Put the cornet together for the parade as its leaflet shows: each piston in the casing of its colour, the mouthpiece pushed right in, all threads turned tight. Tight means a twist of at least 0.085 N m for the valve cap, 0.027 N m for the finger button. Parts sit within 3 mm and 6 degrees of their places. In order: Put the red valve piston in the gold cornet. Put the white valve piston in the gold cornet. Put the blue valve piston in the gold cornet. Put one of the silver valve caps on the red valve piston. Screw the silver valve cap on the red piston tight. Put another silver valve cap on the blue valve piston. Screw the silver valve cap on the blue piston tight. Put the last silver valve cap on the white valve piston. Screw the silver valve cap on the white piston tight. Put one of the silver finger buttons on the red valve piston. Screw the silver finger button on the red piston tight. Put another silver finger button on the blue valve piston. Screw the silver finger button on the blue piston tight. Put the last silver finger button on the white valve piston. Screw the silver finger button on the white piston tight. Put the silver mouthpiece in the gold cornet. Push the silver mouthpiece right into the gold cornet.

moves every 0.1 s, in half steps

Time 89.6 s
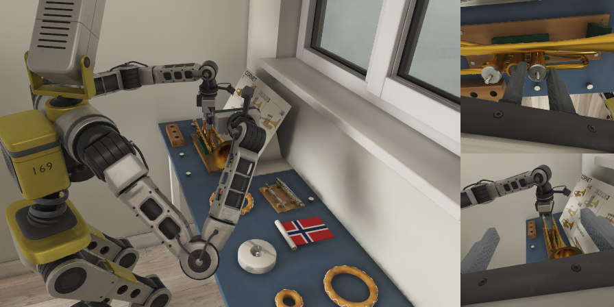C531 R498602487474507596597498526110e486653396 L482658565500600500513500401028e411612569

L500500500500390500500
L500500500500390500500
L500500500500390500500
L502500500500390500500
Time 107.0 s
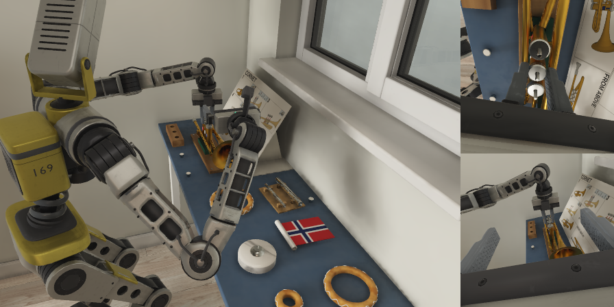C531 R498602487474507596597498526110e487653396 L480657572500600500600500505024e410617569

L500500500500590500500
L500500500500544498500
hold
hold
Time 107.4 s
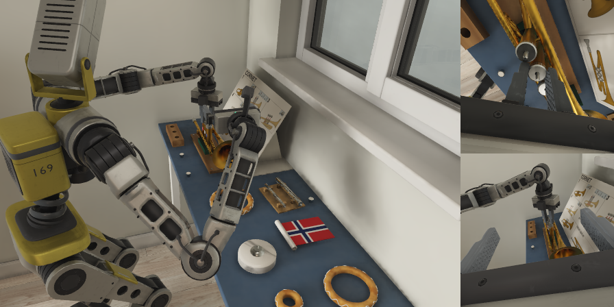C531 R498602487474507596597498526110e487653396 L480657572500600500593500464024e409616570

L502500500500500500510
L502500500500500500506
hold
hold
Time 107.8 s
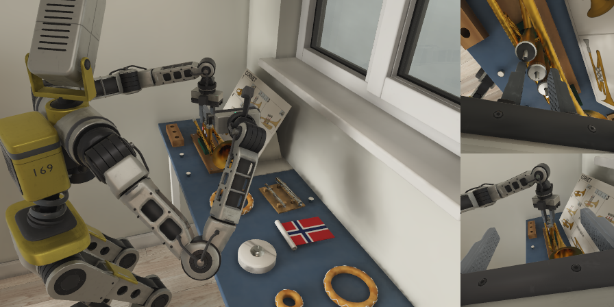C531 R498602487474507596597498526110e487653396 L480657572500600500593500464030e410616569

L500500502500492500500
L500500500500450500500
L500500500500406500500
L500500500500386500500
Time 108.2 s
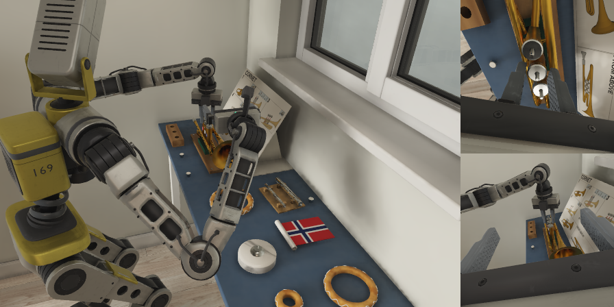C531 R498602487474507596597498526110e487653396 L480657572500600500600500500030e410617569

L500500500500382500500
L500500500500382500500
L500500500500390500500
L500502500500432500500
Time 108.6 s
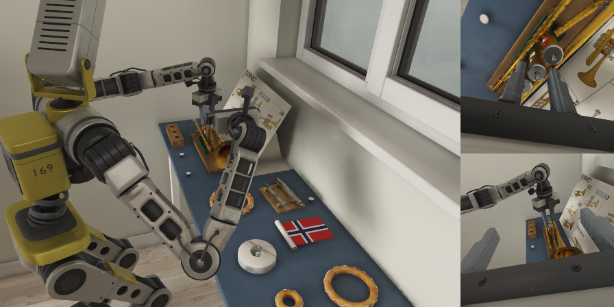C531 R498602487474507596597498526110e487653396 L480657572500600500564500576030e410618569

L500500500500476500500
hold
hold
L500500498500502500470
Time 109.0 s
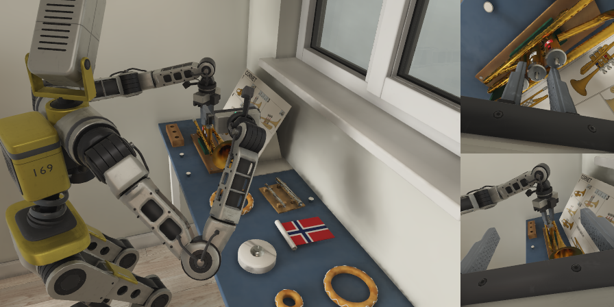C531 R498602487474507596597498526110e487653396 L480657572500600500556500583030e410618569

hold
L500502500500500500500
hold
hold
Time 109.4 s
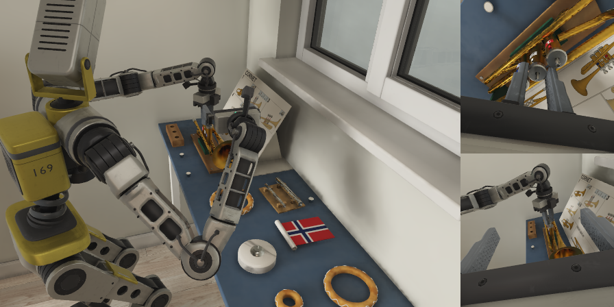C531 R498602487474507596597498526110e487653396 L480657572500600500556500583024e410619569

hold
L500500500500508500500
L500500500500550500500
L500500500500594500500
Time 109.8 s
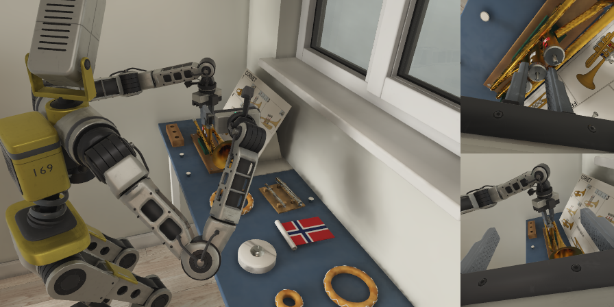C531 R498602487474507596597498526110e487653396 L480657572500600500576500565024e410618569

L500500500500614500500
L500500500500616500500
L500500500500618500500
L500500500500610498500
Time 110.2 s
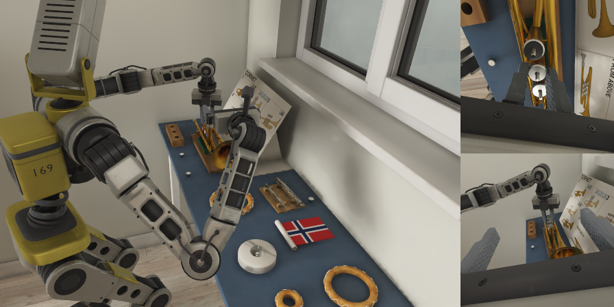C531 R498602487474507596597498526110e487653396 L480658572500600500599501484024e410616569

L500500500500568498500
L500500500500524500500
hold
hold
L500500500500500498510
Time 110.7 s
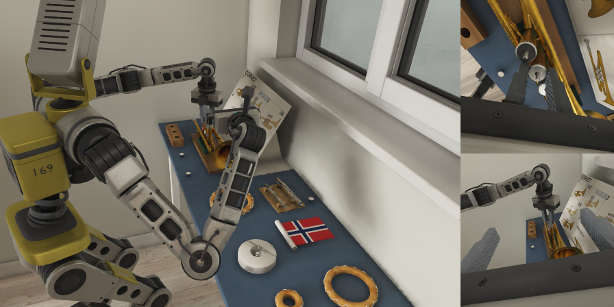C531 R498602487474507596597498526110e487653396 L480658572500600500593500464024e409616570

L500500500500500498506
hold
hold
L500500500500492500500e504506497
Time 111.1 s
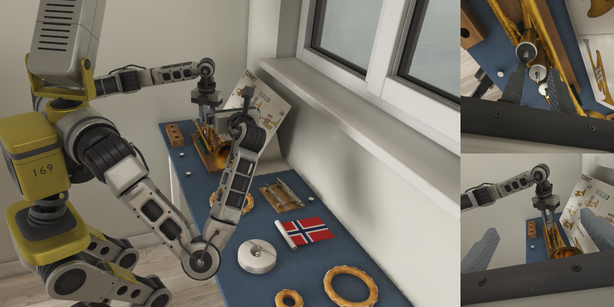C531 R498602487474507596597498526110e487653396 L480657572500600500593500464030e409616570

L500500500500450500500e505512495
L500500500500406500500
L500500500500386502500
L500500500500382500500
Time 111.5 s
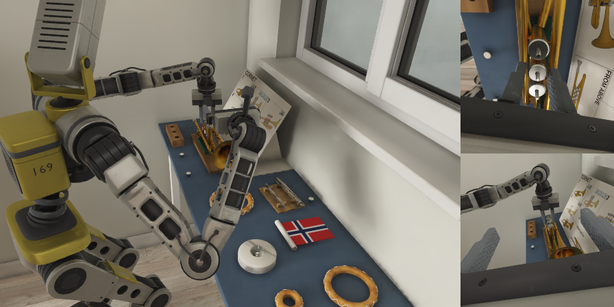C531 R498602487474507596597498526110e486653396 L480657572500600500599500511030e410618569

L500500502500382500500
L500500502500390500500
L500500500500432500500
L500500498500476500500
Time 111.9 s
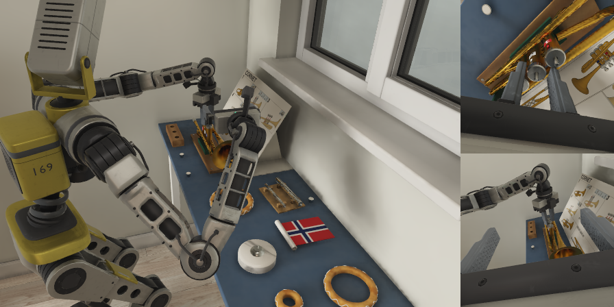C531 R498602487474507596597498526110e486653396 L480657572500600500557500582030e410619569

hold
hold
L500500500500502500470
hold
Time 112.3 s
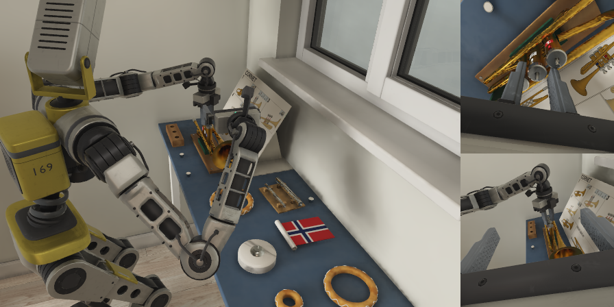C531 R498602487474507596597498526110e486653396 L480657572500600500556500583030e410619569

L500500500
hold
L500500500500508500500
L500500500500550500500
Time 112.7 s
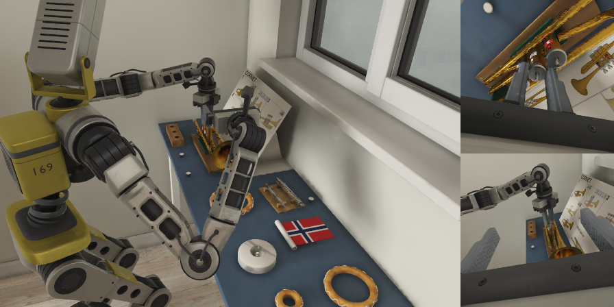C531 R498602487474507596597498526110e486653396 L480657572500600500558500581023e410619569

L500500500500594500500
L500500500500612500500
L500500500500616500500
L500500500500618500500
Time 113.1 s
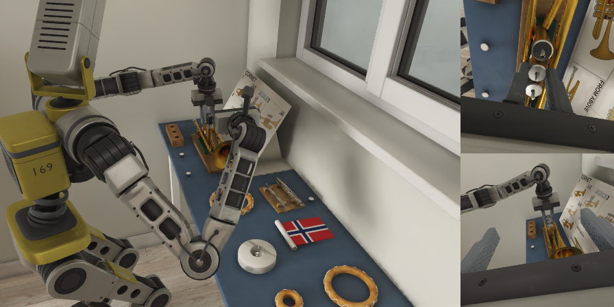C531 R498602487474507596597498526110e486653396 L480657572500600500599500517023e410617569

L500500500500610500500
L500500500500568500500
L500500500500524500500
hold
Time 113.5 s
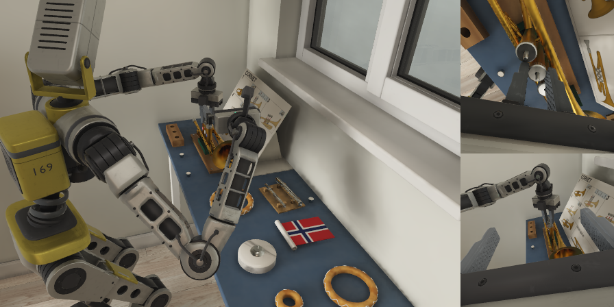C531 R498602487474507596597498526110e486653396 L480657572500600500594500465023e409616570

hold
L500500500500500498510
L500500500500500500506
hold
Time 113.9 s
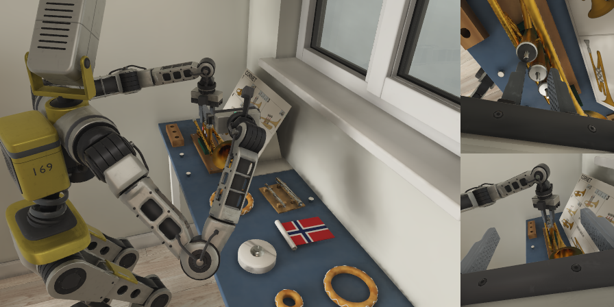C531 R498602487474507596597498526110e486653396 L480658572500600500594500465029e409616570

hold
L500500500500492498500
L500500500500450498500
L500500500500406500500
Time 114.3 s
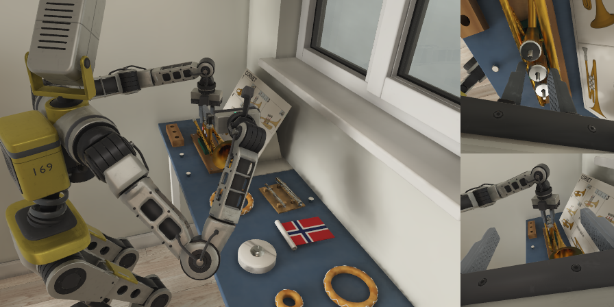C531 R498602487474507596597498526110e486653396 L480657572500600500599500490029e409616570

L500500500498386500500
L500500500500384500500
L500502500500382500500e505514495
L500500500500390500500
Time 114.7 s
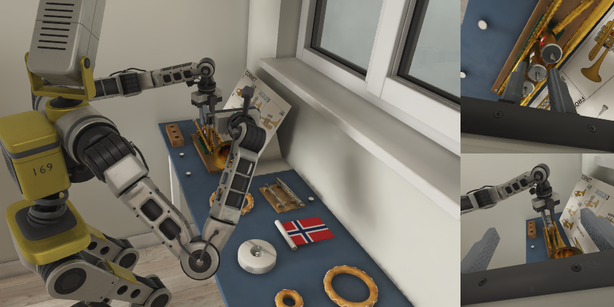C531 R498602487474507596597498526110e486653396 L480658572500600500572500570029e410618569

L500500500500432500500
L500500500500476500500
hold
hold
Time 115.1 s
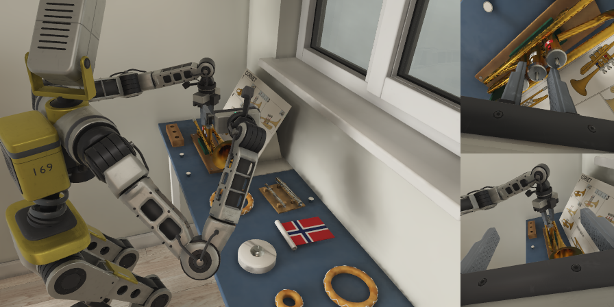C531 R498602487474507596597498526110e486653396 L480657572500600500556500583029e410619569

L500500500500500500470
hold
hold
hold
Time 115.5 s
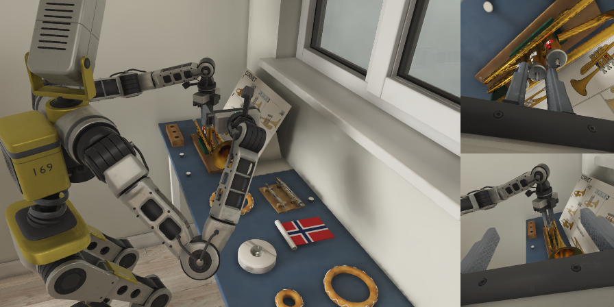C531 R498602487474507596597498526110e486653396 L480658572500600500556500583024e410619569

L500500500500510500500
L500500500500550500500
L500500500500594500500
L500500500500614500500
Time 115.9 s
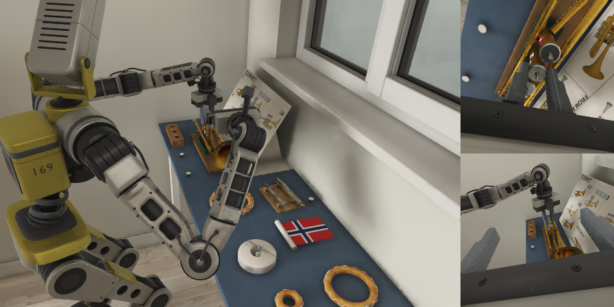C531 R498602487474507596597498526110e486653396 L480658572500600500588500548024e410618569

L500500500500616500500
L500500500500618500500
L500500500500610500500
L500500500500568500500
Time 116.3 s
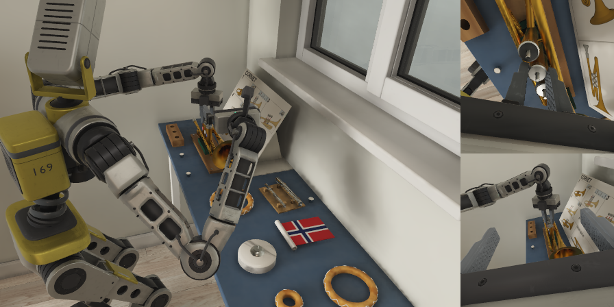C531 R498602487474507596597498526110e486653396 L480658572500600500595500469024e409616570

L500500500500524500500
hold
hold
L500500500500500500510
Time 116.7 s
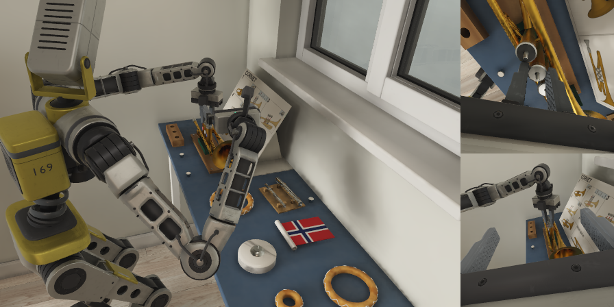C531 R498602487474507596597498526110e486653396 L480658572500600500593500465026e409616570

L500500500500500500506
L500500500500492500500
L500500500500450500500
L500500500500406500500
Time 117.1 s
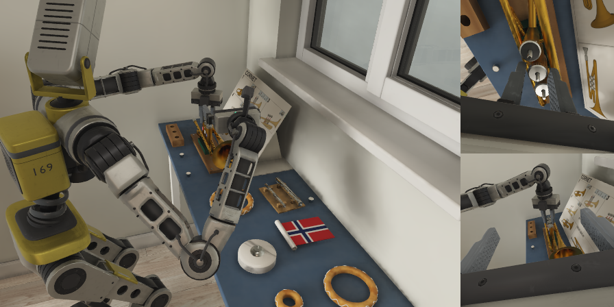C531 R498602487474507596597498526110e486653396 L480658572500600500599500490030e410616569

L500500500500386500500
L500500500500382500500e503514495
L500500500500382500500
L500500500500392500500
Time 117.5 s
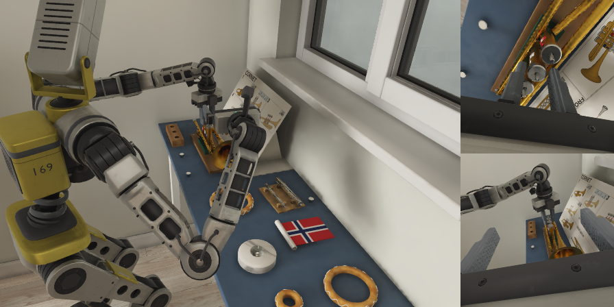C531 R498602487474507596597498526110e486653396 L480657572500600500572500570030e410619569

L500500498500432500500
hold
L500500500500496500500
hold
hold
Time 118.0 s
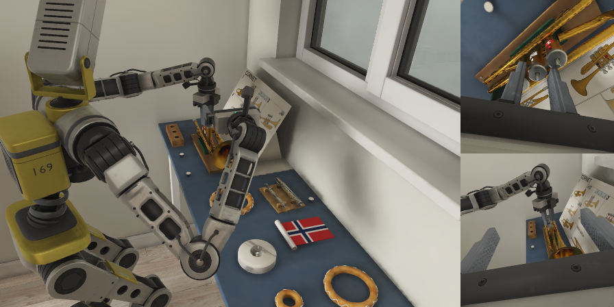C531 R498602487474507596597498526110e486653396 L480657572500600500556500583030e410619569

L500500500500500500470
hold
hold
hold
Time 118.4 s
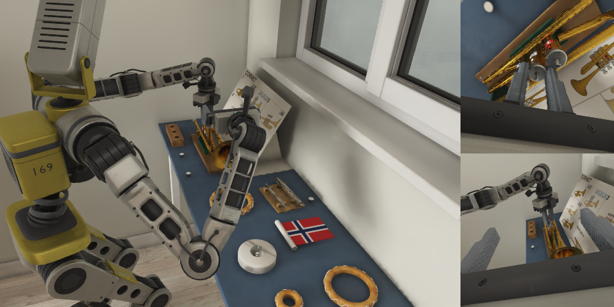C531 R498602487474507596597498526110e486653396 L480657572500600500556500583023e410619569

L500500500500510500500
L500500500500550500500
L500500500500594500500
L500500500500614500500
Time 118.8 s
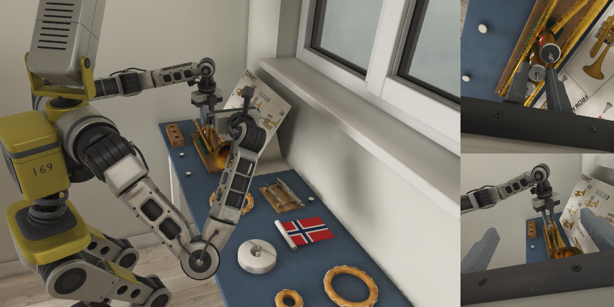C531 R498602487474507596597498526110e486653396 L480657572500600500588500548023e410618569

L500500500500616500500
L500500500500618500500
L500500500500610500500
L500500500500568498500
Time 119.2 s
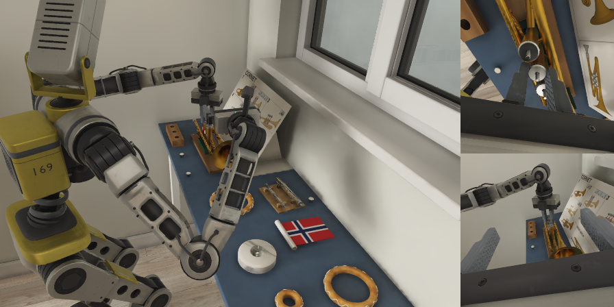C531 R498602487474507596597498526110e486653396 L480658572499600500595500469023e410616569

L500500500500524498500
hold
hold
L500500500500500500510
L500500500500500500507
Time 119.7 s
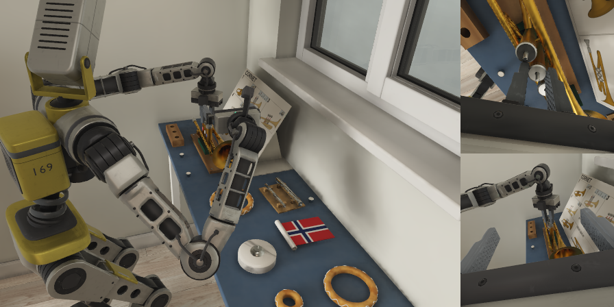C531 R498602487474507596597498526110e486653396 L480657572500600500593500464023e409616570

hold
hold
L500500500500492500500
L500500500500450500500
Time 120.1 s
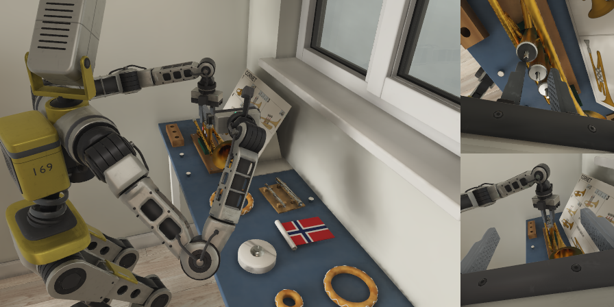C531 R498602487474507596597498526110e486653396 L480657572500600500594500467030e409616570

L502500500500406500500
L502500500500386500500
L500502500500382500500e501516496
L498502500500382500500
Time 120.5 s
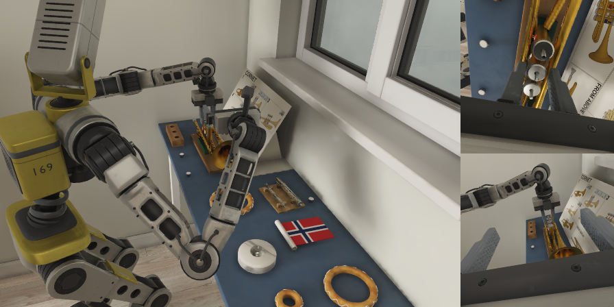C531 R498602487474507596597498526110e486653396 L480658572500600500590500543030e410618569

L500500500500392500500
L500498500500432500500
hold
L500502500500496500500
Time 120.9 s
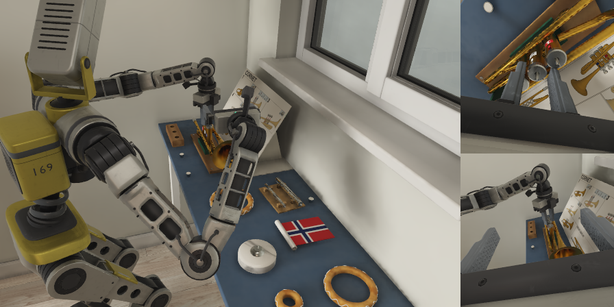C531 R498602487474507596597498526110e486653396 L480657572500600500556500583030e410619569

hold
hold
L500500500500502500470
hold
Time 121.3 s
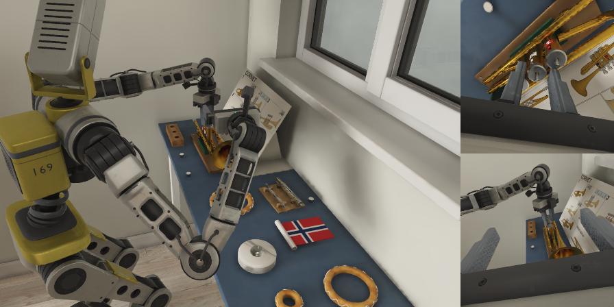C531 R498602487474507596597498526110e486653396 L480658572500600500556500583024e410619569

L500498500500500500500
hold
L500498500500508500500
L500500500500550500500
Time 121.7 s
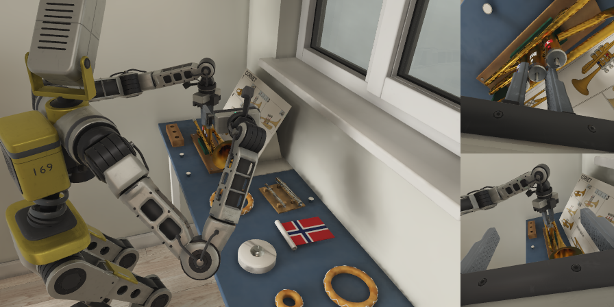C531 R498602487474507596597498526110e486653396 L480658572500600500562500578024e410619569

L500500500500594500500
L500500500500612500500
L500500500500616500500
L500500500500618500500
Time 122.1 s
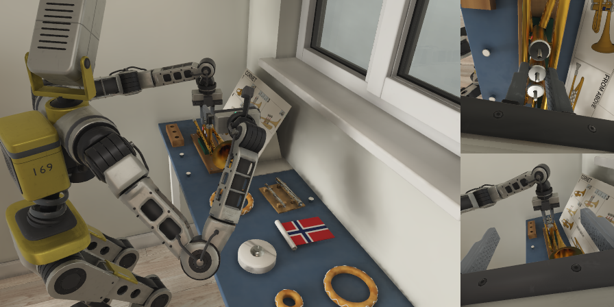C531 R498602487474507596597498526110e486653396 L480658572500600500600500506024e410617569

L500500500500610500500
L500500500500568500500
L500498500500524498500
hold
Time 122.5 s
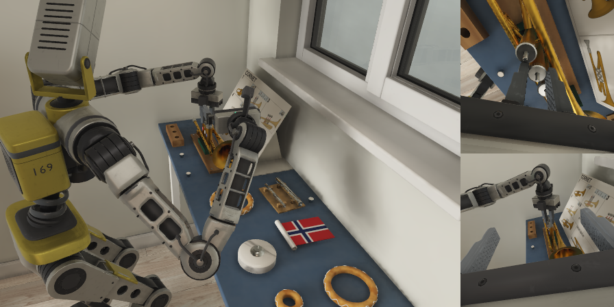C531 R498602487474507596597498526110e486653396 L480658572500600500594500465024e409616570

hold
L500500500500500500500
hold
L500500500500500500510
L500500500500500500506
hold
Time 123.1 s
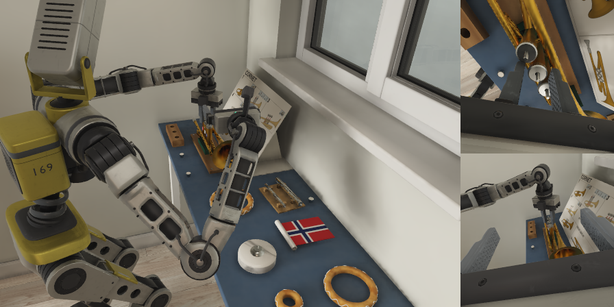C531 R498602487474507596597498526110e486653396 L480658572500600500594500465030e409616570

hold
L500500500500474500500
L500500500500426500500
L500500500500394500500
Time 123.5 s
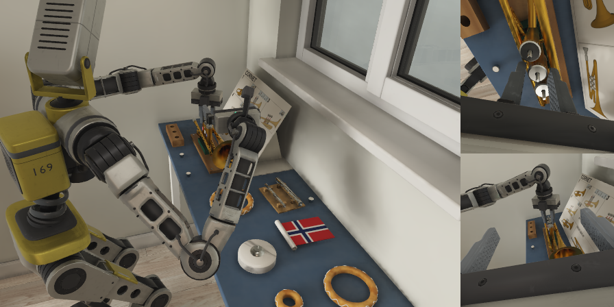C531 R498602487474507596597498526110e486653396 L480658572500600500598500479030e410616569

L500500500500384500500
L500500500500382500500
L500500500500382500500e503518493
L500500498500408500500
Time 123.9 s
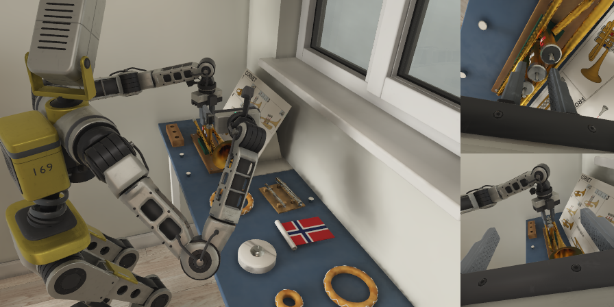C531 R498602487474507596597498526110e486653396 L480658572500600500571500570030e410619569

L500500498500456500500
hold
hold
L500500502500500500470
